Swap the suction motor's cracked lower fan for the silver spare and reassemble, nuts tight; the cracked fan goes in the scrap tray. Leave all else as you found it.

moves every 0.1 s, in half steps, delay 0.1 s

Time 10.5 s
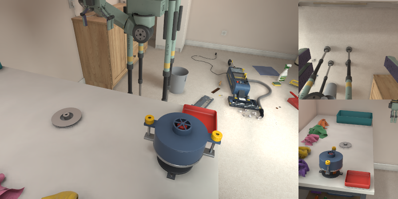C536 R440561472500600500404500529120e413542547

hold
B502502500
B506507499
B511513499
B517520498
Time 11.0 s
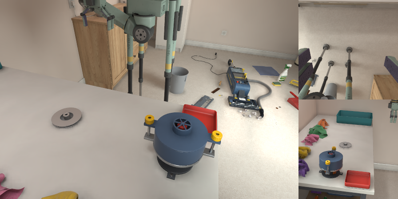C536 R441560471500600500404500529120e413542546

B522526497
B527531497
B531536497
B534540496
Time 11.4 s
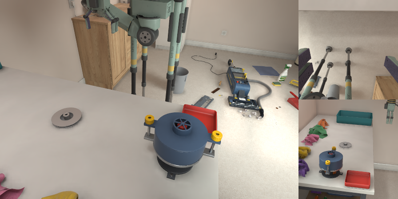C536 R448560459500600500405500530120e420542535

B535541496
B535541496
B536542496
B534540496
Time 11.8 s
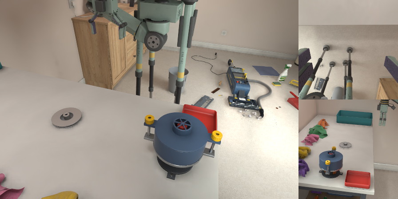C536 R459561440500600500405500531120e432542517

B532538496
B529534496
B526530497
B521525498
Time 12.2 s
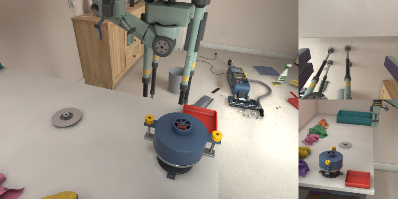C536 R468561423500600500405500532120e442542501

B516518498
B510512499
hold
hold
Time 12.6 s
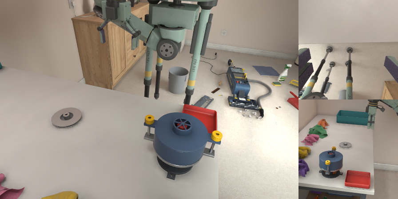C536 R473561415500600500405500533120e448542491

hold
hold
hold
hold
R502496494500528500460e502494497
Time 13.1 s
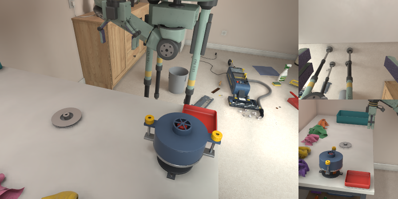C536 R473561416500600500405500533120e448542491

R506494485500560500460e501490486
R513498470500588500460e497492468
R518502456500606500460e493494452
R524508441500614500460e496490442
